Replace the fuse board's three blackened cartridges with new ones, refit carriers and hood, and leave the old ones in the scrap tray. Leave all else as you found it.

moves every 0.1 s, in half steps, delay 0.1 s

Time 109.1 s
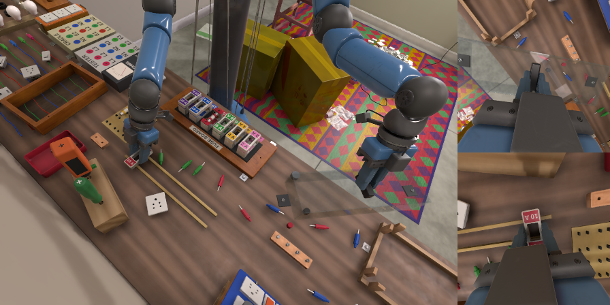C558 R446667342478594474422500563033e459596437 L598623305504594467401500489018e580579403

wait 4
R498476500
R500448502
R509422507
R524410517
R550426535
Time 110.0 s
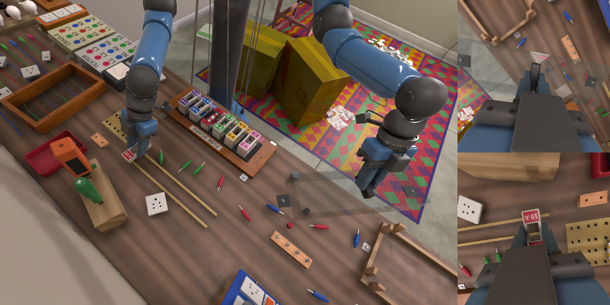C558 R448652344478594473422500563033e460598440 L598623305504594467401500489018e580579402

R574452551
R584474560
R588486563
R592494565
R592494565
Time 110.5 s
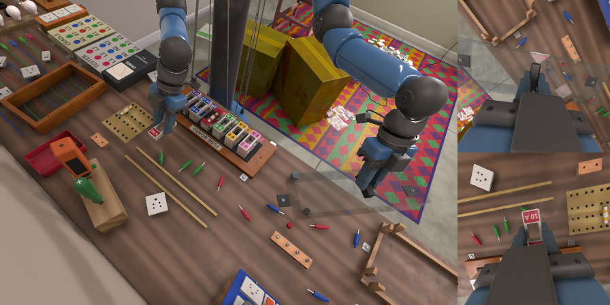C558 R471644359478594473422500563033e467604452 L598623305504594467401500489018e580579403

R590492565
R590492563
R590492563
R586496563
R573514553
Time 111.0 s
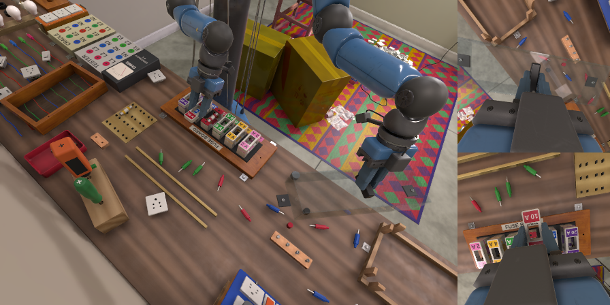C558 R495643376478594473422500563033e473607461 L598623305504594467401500489018e580579403

R557532540
R531540525
R511536510
R502520502
hold
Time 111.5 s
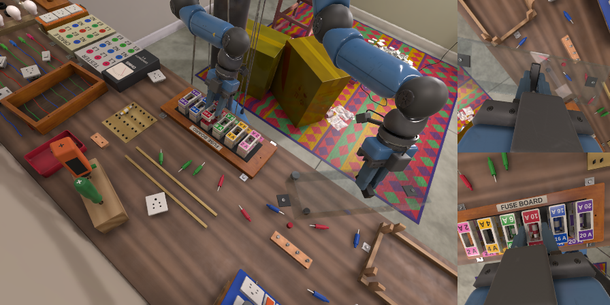C558 R503651382478594474422500563033e475608465 L598623305504594467401500489018e580579403

hold
hold
hold
hold
R498504500
R498508500
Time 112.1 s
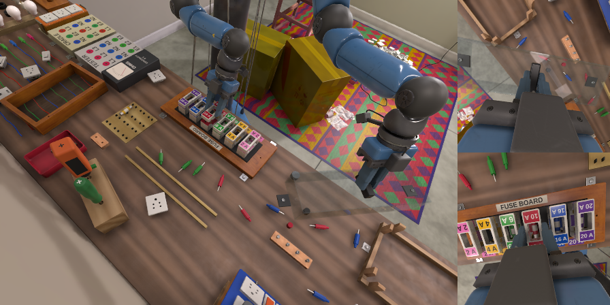C558 R503652382478594474422500563033e474608465 L598623305504594467401500489018e580579403

R498510502
R500512502
R500516502
R500520502
R500524502
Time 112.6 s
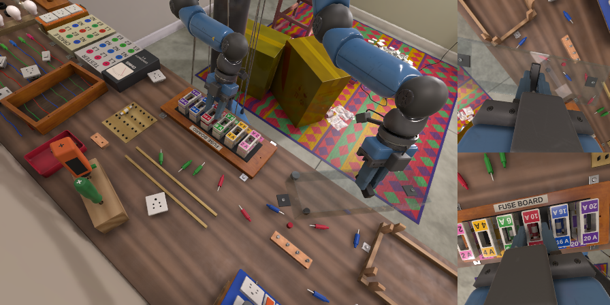C558 R503655382478594473422500563033e474608465 L598623306504594467401500489018e580579403

R500528502
R500522502
hold
R500516502
R500508502
